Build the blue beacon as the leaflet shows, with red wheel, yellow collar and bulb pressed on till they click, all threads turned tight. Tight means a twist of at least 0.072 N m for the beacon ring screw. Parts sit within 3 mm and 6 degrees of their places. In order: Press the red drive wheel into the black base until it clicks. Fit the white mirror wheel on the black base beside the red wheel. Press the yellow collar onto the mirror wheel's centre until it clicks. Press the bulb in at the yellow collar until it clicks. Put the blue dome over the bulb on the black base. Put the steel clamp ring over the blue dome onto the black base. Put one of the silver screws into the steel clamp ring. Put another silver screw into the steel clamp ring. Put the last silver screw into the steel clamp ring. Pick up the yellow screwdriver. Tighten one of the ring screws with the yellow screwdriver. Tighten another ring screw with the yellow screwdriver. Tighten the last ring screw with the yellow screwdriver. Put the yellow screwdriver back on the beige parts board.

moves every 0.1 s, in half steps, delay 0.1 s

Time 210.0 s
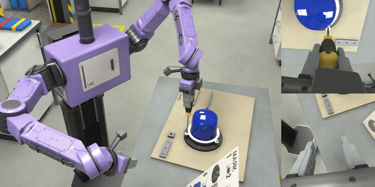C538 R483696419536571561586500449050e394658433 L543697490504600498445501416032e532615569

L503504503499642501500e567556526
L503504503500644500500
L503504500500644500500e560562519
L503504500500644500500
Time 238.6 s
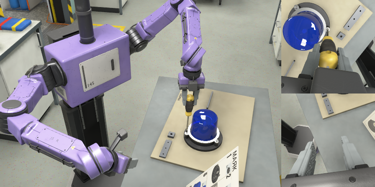C538 R483696419536571561586500449050e394658433 L544697490501600494401500487032e543623575

L500498500500354500500
L500498500500354500500e425450465
L500498500500352500500
L501498499500352500500e422464457
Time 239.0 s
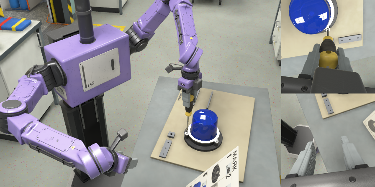C538 R483696419536571561586500449050e394658433 L544697490505600497441500419032e532614571

L501498499500352500500
L501500499500362500500e429478454
L501504499500398500500
L500510500499448499500
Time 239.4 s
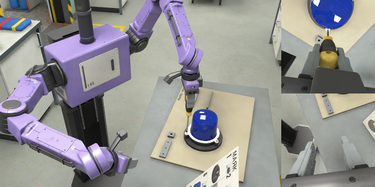C538 R483696419536571561586500449050e394658433 L544697489505600501522500403032e518608562

L500510500499518499500
L499506501500576500500e543512524
L499506501500614500500
L501504501500632500500
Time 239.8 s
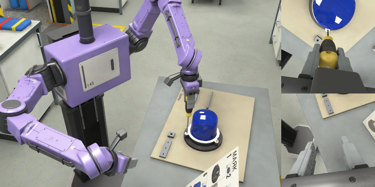C538 R483696419536571561586500449050e394658433 L543698490507600500508500400032e518608562

L501504501501638501500e581536546
L501504501501640501500
L501504501501640501500
L503504503500642503500e579554537
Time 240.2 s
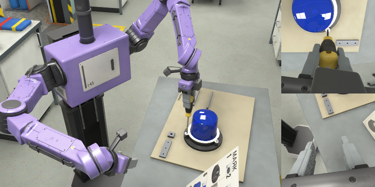C538 R483696419536571561586500449050e394658433 L543698490506600497439501421032e529613569

L503504503499642501500
L503504503499640501500e571562528
L504504502499640501500
L503504500500640500500
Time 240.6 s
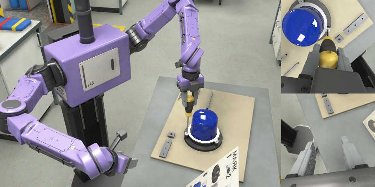C538 R483696419536571561586500449050e394658433 L543698490502600494401501485032e540621574

L503504500500640500500e549560507
L503504500500640500500
L503504500499640501500
L503504500499640501500e534554496
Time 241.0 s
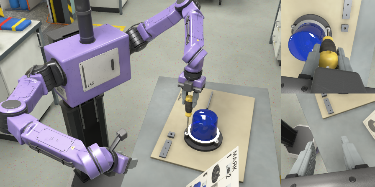C538 R483696419536571561586500449050e394658433 L544698490497600496424500565032e549631575

L503504500499640501500
L503504500499634501500
L503502500499600501500
hold
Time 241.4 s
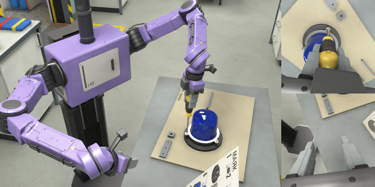C538 R483696419536571561586500449050e394658433 L544698490494600499478500598032e553637574

hold
hold
hold
hold
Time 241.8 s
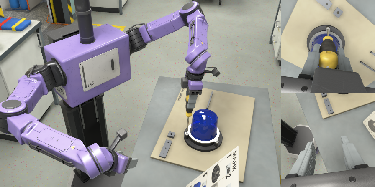C538 R483696419536571561586500449050e394658433 L544698490494600500494500600032e554638574

L501502499500546500500
L501502499500588500500e513530491
L501502499500624500500
L501502499499638501500
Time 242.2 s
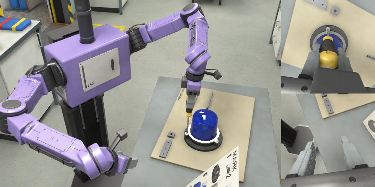C538 R483696419536571561586500449050e394658433 L544698490495600502521499598032e554640573

L500502500499642501500
L500502500499644501500e515542487
L500502500499644501500
L500502500499636501500
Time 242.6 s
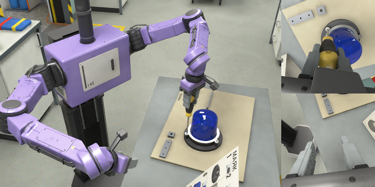C538 R483696419536571561586500449050e394658433 L544698489498600506588499547032e557647569

L500502500499600501500
L501502501499558501500
hold
hold
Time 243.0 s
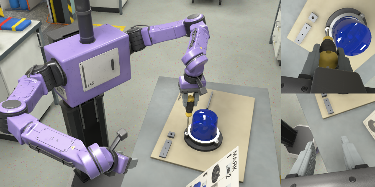C538 R483696419536571561586500449050e394658433 L544698490500600506600500506032e558650569

hold
hold
L500498500500484500500
L500492500500464500500
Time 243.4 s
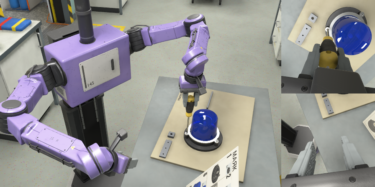C538 R483696419536571561586500449050e394658433 L544698490500600506600500505032e558650569

L500490500500428500500e494480505
L500490500500394500500e491472508
L500494500500370500500e489468512
L501498501500358500500
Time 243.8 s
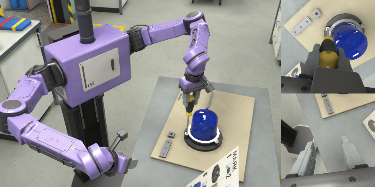C538 R483696419536571561586500449050e394658433 L544697489497600505590500544032e557648570

L501498501500354500500
L500498503500354500500e486464518
L500498503500354500500
L500500503501354501500
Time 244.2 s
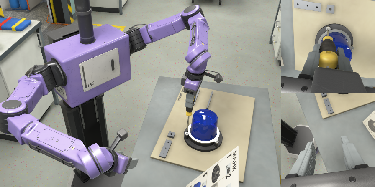C538 R483696419536571561586500449050e394658433 L544697490495600502531500595032e555642572

L499500501501354501500e482460516
L499498501501354501500
L499498501500354500500
L499498501500352500500e470454508
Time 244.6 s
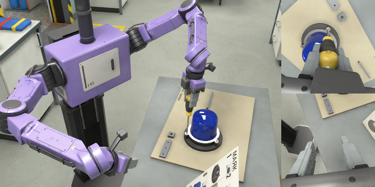C538 R483696419536571561586500449050e394658433 L544697490495600497453500588032e552635575

L499498501500352500500
L497500500501352501500
L499500499501354501500e454444493
L500500500500354500500
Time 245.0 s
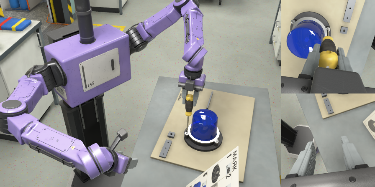C538 R483696419536571561586500449050e394658433 L544697490498600494404500527032e547627576

L500498500500354500500e441444483
L500498500500352500500
L500498500500352500500e429448469
L499498499500352500500
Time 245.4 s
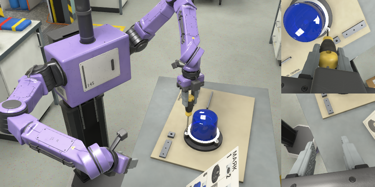C538 R483696419536571561586500449050e394658433 L544697490503600495414500449032e538618573

L499498499500354500500
L501498499500354500500e422462455
L501498499500354500500
L501500499501360499500e429478454
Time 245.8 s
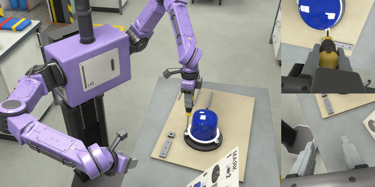C538 R483696419536571561586500449050e394658433 L544697490506600499488500401032e522609565

L501506499500398500500
L500510500500448500500
L501510501500516500500
L499506501500572500500
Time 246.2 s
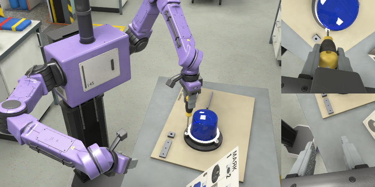C538 R483696419536571561586500449050e394658433 L544698489506600502529500404032e516608561

L500506503500610500500e560518537
L500504503500626500500
L501504501500632500500
L501504501501634501500e580540541
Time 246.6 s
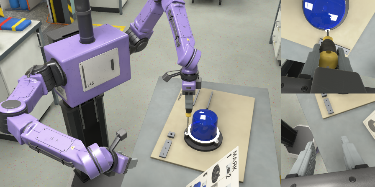C538 R483696419536571561586500449050e394658433 L543698490507600498475500403032e523610565

L501504501501636501500
L501504501501636501500
L503504503500636503500
L503504503500636503500e568558528
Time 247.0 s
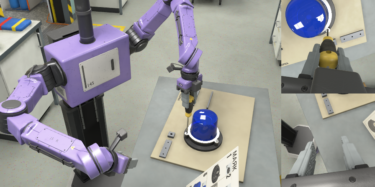C538 R483696419536571561586500449050e394658433 L544698490504600495412501452032e537617572

L503504503500636500500
L503504503500636500500
L504504502500636500500e553560511
L504504502500630500500
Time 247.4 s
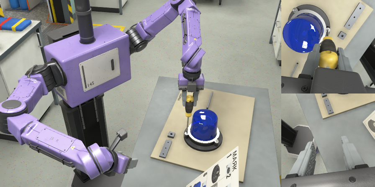C538 R483696419536571561586500449050e394658433 L544698490500600494401501513032e543624575

L503504500500596500500
hold
L501504501500526500500
hold
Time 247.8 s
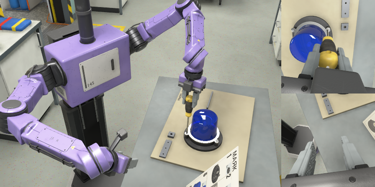C538 R483696419536571561586500449050e394658433 L544698490497600495419500558032e549630575

hold
hold
hold
L501502501500492500500
L501500501500482500500
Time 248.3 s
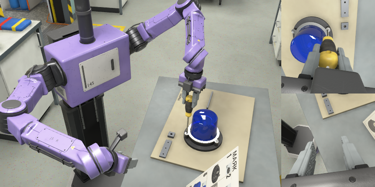C538 R483696419536571561586500449050e394658433 L544698490497600495420500560032e549631576

L503500500500480500500
hold
L500500500
hold
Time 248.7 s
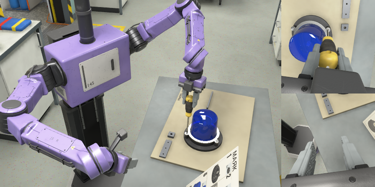C538 R483696419536571561586500449050e394658433 L544698490497600495415500552032e548630576

L500500500
hold
L500488500
L500468500
L500436500e490484507
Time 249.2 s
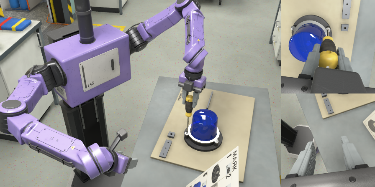C538 R483696419536571561586500449050e394658433 L544698490497600495414500552032e548629576

L500404500e481476506
L501384499500492500500e474468504
L507374496500482500500
L513394494500470500500
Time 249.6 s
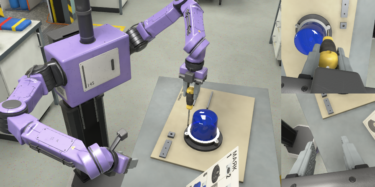C538 R483696419536571561586500449050e394658433 L544683490497600495413500550032e544624577

L517428492500458500500
L523464490500448500500
L529484487500438500500
L535494485500426500500
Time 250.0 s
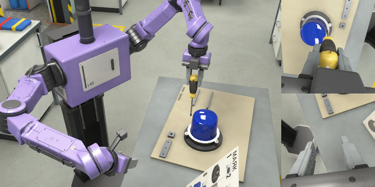C538 R483696419536571561586500449050e394658433 L547672489498600494406500533032e540620576

L539498481500414500500e476484476
L542500481500406500500e476484470
L544500480500402500500e475486466
L546500480500400500500e471486462
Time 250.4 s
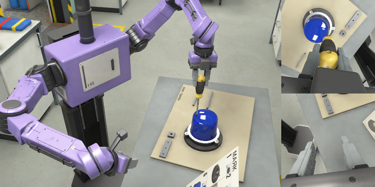C538 R483696419536571561586500449050e394658433 L552672486500600494401500489032e536618572

L546500480500398500500e470488457
L546500480499398499500e470492454
L545498481499398499500e471494453
L545498481500398497500e474500450
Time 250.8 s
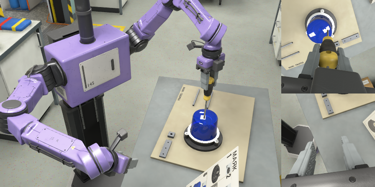C538 R483696419536571561586500449050e394658433 L560672483503600495421500438032e532616565

L545498481500400500500
L543500483500404500500
L539500484500412500500
L533502486500422500500
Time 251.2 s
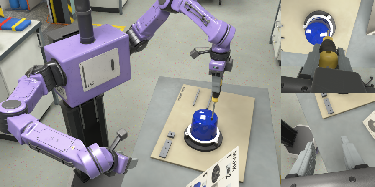C538 R483696419536571561586500449050e394658433 L567672480505600498466500406032e528616557

L528504489500434500500
L523526490499444499500
L520560493501456499500
L514592495501468499500
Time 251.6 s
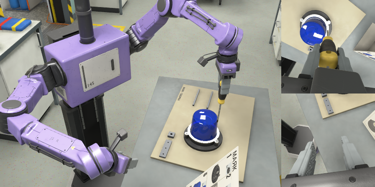C538 R483696419536571561586500449050e394658433 L572673478506600500505500400032e527619550

L509608498500482500500
L504600499
L500576500e514512498
L499548501
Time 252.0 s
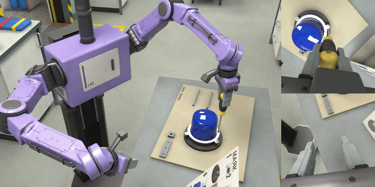C538 R483696419536571561586500449050e394658433 L574690477506600501519500402032e528622547

hold
hold
hold
hold
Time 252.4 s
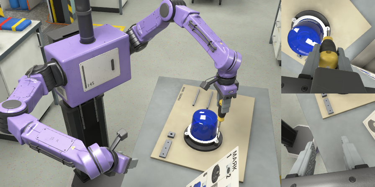C538 R483696419536571561586500449050e394658433 L574694477506600501519500402032e529622548

L499508501500498500500
L497514503
L497518503
L499516501
L500514500
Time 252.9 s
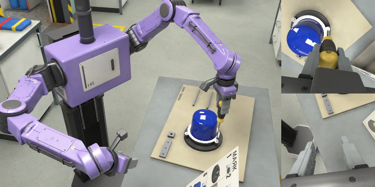C538 R483696419536571561586500449050e394658433 L573696477506600501520500402032e529622547

L500512500501508499500
L499510501500546500500
L499508501500590500500
L500506503499624501500
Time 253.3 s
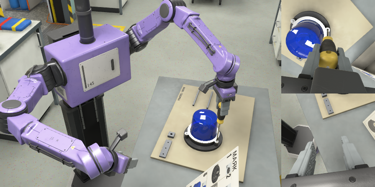C538 R483696419536571561586500449050e394658433 L573697477507600501514500401032e529622547

L500506503500642503500e553518544
L501506501500648503500
L501506501501650501500
L501506501501650501500
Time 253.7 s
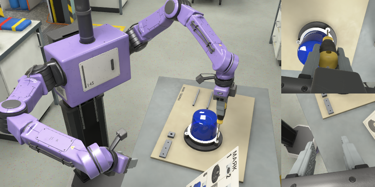C538 R483696419536571561586500449050e394658433 L573698477506600496438500422032e538625555

L501506501501650501500e552544531
L501506501500650503500
L503506500500650503500
L503506500500650503500
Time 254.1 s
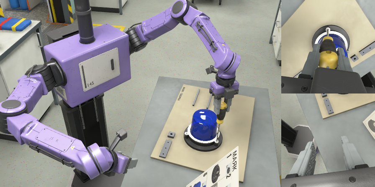C538 R483696419536571561586500449050e394658433 L573698477502600494402501482032e543629558

L501506501499650501500
L501506501499650501500e531548502
L501504501499650501500
L503504500500650503500
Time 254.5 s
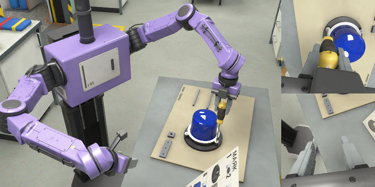C538 R483696419536571561586500449050e394658433 L574698477497600496426500567032e550638559

L503504500500650503500
L500504500499650501500e515542487
L500504500499652501500
L500504500499652501500
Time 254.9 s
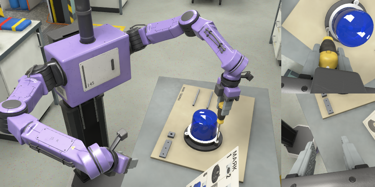C538 R483696419536571561586500449050e394658433 L574698477494600500488499599032e551642557

L500504500500650503500
L500504500499650501500e511534488
L499504499499642501500
L500504500500606503500
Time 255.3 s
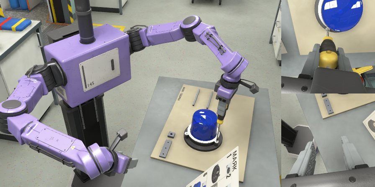C538 R483696419536571561586500449050e394658433 L574698477496600505565499576032e552647555

hold
L500504500500526503500
hold
hold
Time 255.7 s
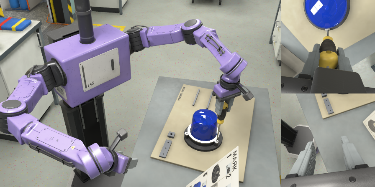C538 R483696419536571561586500449050e394658433 L574698477498600506591500540032e553650554

hold
L500498500501484501500
L501494501501464501500
L501492501501426501500
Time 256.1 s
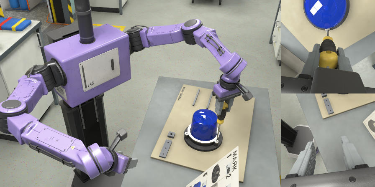C538 R483696419536571561586500449050e394658433 L574698477498600506590499543032e553650554

L500492503501394501500e494480508
L500494503500370500500e495478510
L500496503500360500500
L501498501500356500500
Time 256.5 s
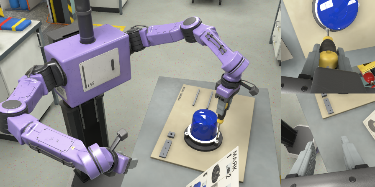C538 R483696419536571561586500449050e394658433 L574697477495600505562500579032e552647555

L501500501501354501500
L500500500501354501500e492468518
L499498501500354500500
L499498501500354500500
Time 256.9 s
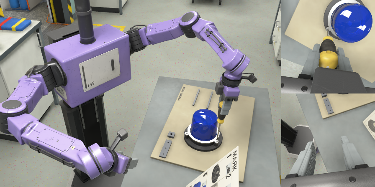C538 R483696419536571561586500449050e394658433 L574697477493600499487500599032e551642557

L499498501500352500500e484462515
L499498501501352501500
L499498501501352501500
L499500501501354501500e472458498
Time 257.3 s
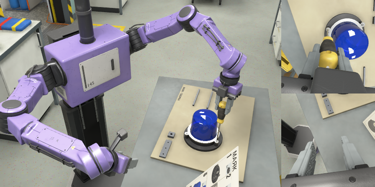C538 R483696419536571561586500449050e394658433 L574697477496600494419500559032e549636560

L499500501500354500500
L499500501500354500500
L500498500500352500500e457462479
L500498500500352500500
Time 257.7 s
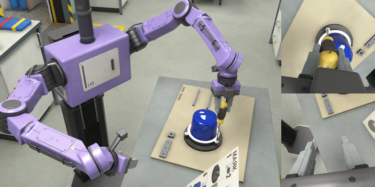C538 R483696419536571561586500449050e394658433 L574697478502600493404500472032e542628558

L500498500500354500500
L499498499500354500500
L500498500500354500500e451480458
L501498499500352500500
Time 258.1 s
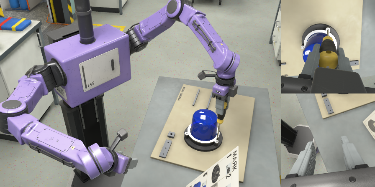C538 R483696419536571561586500449050e394658433 L574697477506600496445500417032e536624554

L501498499500352500500
L501500499500354500500
L500500500500360500500e467504457
L499506499500398500500
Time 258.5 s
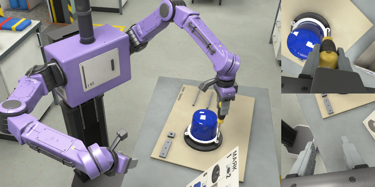C538 R483696419536571561586500449050e394658433 L574697477507600501523500403032e528622547

L500510500500450500500
L500510500500522500500
L500506503500584500500
L500506503500624500500
